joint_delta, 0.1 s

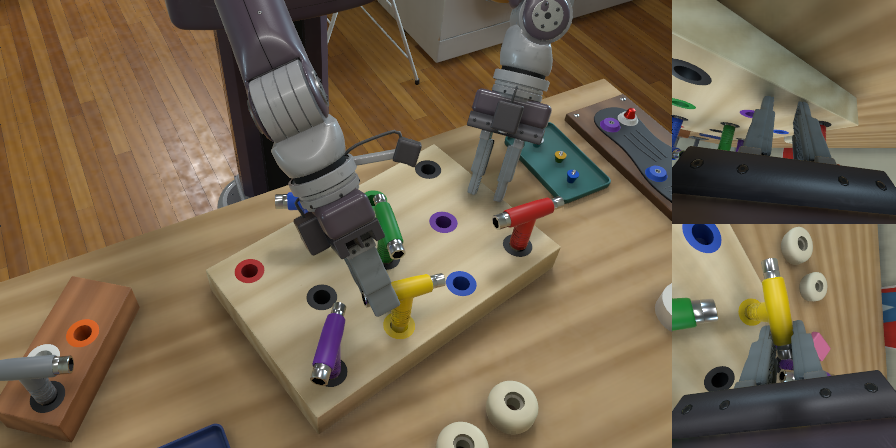R joints -4 60 1 54 23 29 75, 740 -95 118, 57 23 -79, 81 -3 58, 21. L joints 3 26 43 72 70 28 -107, 593 119 63, 46 -42 -78, 68 74 0, 24. Torso joints 697. Camera 1090 -256 690, -61 20 -76, 32 95 -1

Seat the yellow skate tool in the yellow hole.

R501505505500508491491479 L499503502498502497499501
